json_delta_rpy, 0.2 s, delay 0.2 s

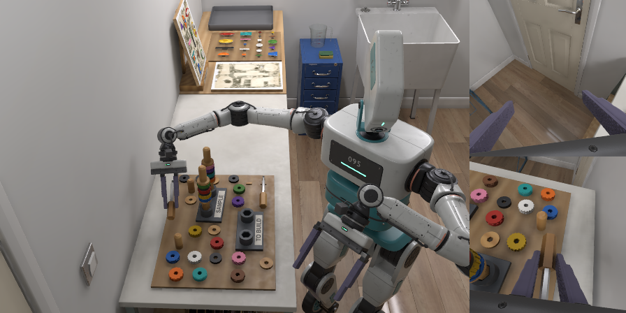R 566 -482 103, 38 47 -80, 78 -63 0, 29. L 556 199 304, 72 0 -69, 0 -100 0, 128. Base. Camera 1204 662 1335, -50 -60 -62, -75 66 -4

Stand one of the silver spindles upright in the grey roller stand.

{"right": {"position": {"x": -5.1, "y": 11.3, "z": 18.4}, "rotation": {"roll": -6.0, "pitch": 4.1, "yaw": 4.6}, "grip": 0.00}}
